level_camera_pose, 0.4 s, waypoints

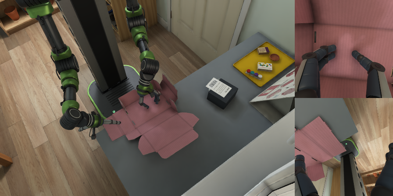R -346 1065 481, -5 97 24, -99 -2 -11, 126, tips 0 -101 128, 12 102 129, -12 102 129. L -78 1103 622, 23 94 -26, -85 6 -52, 40, tips 0 29 146, 12 -27 147, -12 -29 147. Base. Camera 1845, -8 86 51, 100 9 0
R413766370495597524401498489126t500500500i500500500m500500500 L481776406523594474415506448040t500500500i500500500m500500500 B500500500

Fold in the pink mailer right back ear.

R422775354501585553401492515126t500498499 L481779406524594476415508448053t500513502i500500501m500501500
